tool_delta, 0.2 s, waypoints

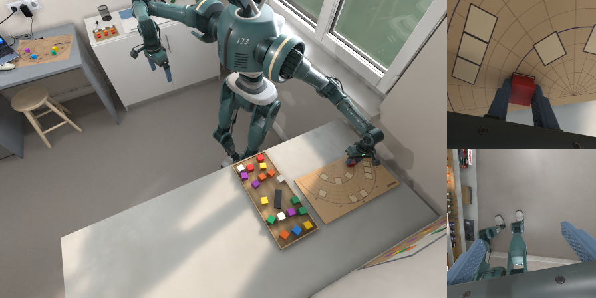R -307 695 880, 0 100 0, -72 0 70, 110. L 601 1017 579, 0 100 0, -100 0 -5, 29. Base. Camera 1050, -3 83 55, 100 3 0

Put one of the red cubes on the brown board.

R500500500 L500500500500500500513 B500500500
